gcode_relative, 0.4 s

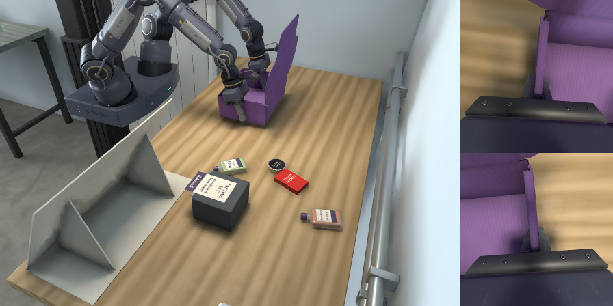R 586 -108 803, 30 0 -95, -1 -100 0, 9. L 591 142 805, 31 0 -95, -1 -100 0, 9. Base. Camera 929 -1087 1459, -29 73 -62, 93 38 0

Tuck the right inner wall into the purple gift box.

T1 G91 G1 X39.3 Y-26.4 Z-3.9 A-0.1 B0.2 C-0.7 S6.8
T2 G91 G1 X43.2 Y-26.9 Z-3.1 A-0.1 B-0.1 C-1.0 S6.7
